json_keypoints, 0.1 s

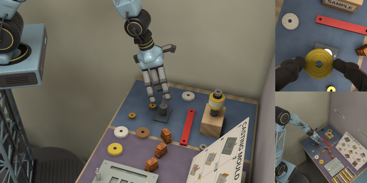R 637 -106 1012, 32 -11 -94, -25 -97 3, 49, tips 0 -41 176, 30 98 175, 0 32 178, -30 98 175. Camera 404 -1133 1842, 10 76 -64, 99 -14 -1
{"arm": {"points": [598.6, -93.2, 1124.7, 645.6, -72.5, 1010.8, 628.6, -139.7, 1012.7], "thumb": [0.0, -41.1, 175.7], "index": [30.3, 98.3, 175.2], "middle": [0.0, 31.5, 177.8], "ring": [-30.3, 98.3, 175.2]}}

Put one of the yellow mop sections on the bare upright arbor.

{"arm": {"points": [603.4, -116.1, 1115.5, 648.7, -102.6, 1001.9, 635.3, -155.3, 1003.3], "thumb": [0.0, -29.2, 173.5], "index": [30.3, 97.9, 175.4], "middle": [0.0, 13.6, 172.8], "ring": [-30.3, 97.9, 175.4]}}
